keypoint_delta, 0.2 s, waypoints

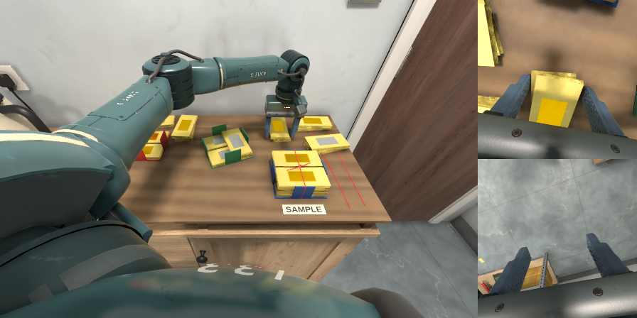R 455 241 -128, 1 100 1, 9 -1 100, 76. L 132 395 514, -1 100 0, -100 -1 2, 72. Base. Head 35 45. Camera 1281, 0 71 71, 100 0 0

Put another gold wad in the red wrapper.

L500500500504500500495500500 B500500500
